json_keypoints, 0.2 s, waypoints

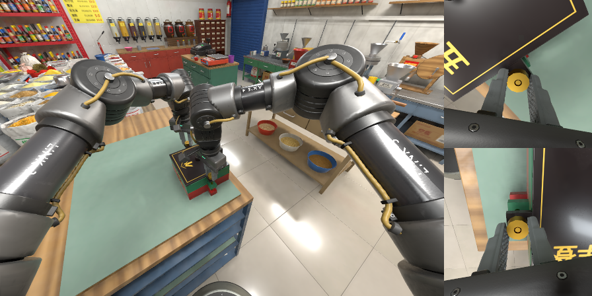R 484 40 134, 0 0 -100, 72 69 0, 25. L 676 164 133, 0 0 -100, 26 97 0, 25. Base. Camera 136 0 572, 75 0 -66, 0 -100 0
{"right": {"points": [483.6, 40.4, 253.9, 467.8, 24.7, 133.9, 500.1, 55.6, 134.0]}, "left": {"points": [675.6, 163.9, 253.2, 681.4, 185.8, 133.3, 669.9, 142.2, 133.2]}, "base": [0.0, 0.0, 0.000]}

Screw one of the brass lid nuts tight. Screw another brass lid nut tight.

{"right": {"points": [482.3, 41.7, 254.8, 473.8, 36.3, 134.8, 491.1, 46.4, 134.8]}, "left": {"points": [674.3, 164.5, 254.0, 679.3, 173.3, 134.0, 669.6, 155.8, 134.0]}}
